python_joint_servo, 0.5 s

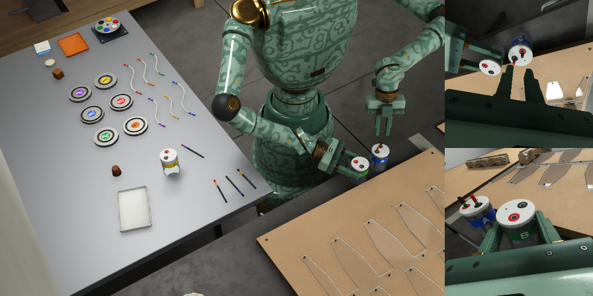R joints 74 41 -114 98 -47 -40 -38, 555 -90 -2, 74 62 -26, 64 -77 0, 55. L joints 94 17 -92 93 100 -91 75, 527 5 98, 23 -13 -96, 50 87 0, 20. Torso joints 290. Camera 1481 -888 1468, -62 23 -75, 43 90 -8
right.servo_j([1.293, 0.712, -1.997, 1.708, -0.829, -0.701, -0.658])
right.gripper.move(0.055)
left.servo_j([1.638, 0.297, -1.609, 1.626, 1.746, -1.581, 1.307])
left.gripper.move(0.020)
torso.move(0.290)

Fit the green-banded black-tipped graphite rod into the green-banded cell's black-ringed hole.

right.servo_j([1.291, 0.713, -1.997, 1.706, -0.832, -0.699, -0.654])
right.gripper.move(0.045)
left.servo_j([1.548, 0.296, -1.633, 1.590, 1.645, -1.515, 1.264])
left.gripper.move(0.016)
